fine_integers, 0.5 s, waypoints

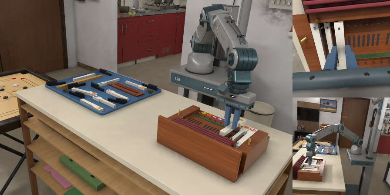R 579 445 118, 1 0 -100, -2 -100 0, 16. Base. Camera 1388 765 551, -69 -60 -39, -67 74 4
57911,44529,11813,-31392,240,-107,1593,0,0,0

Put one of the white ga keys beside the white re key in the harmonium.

57954,44533,11238,-31394,243,-105,24,0,2,-2
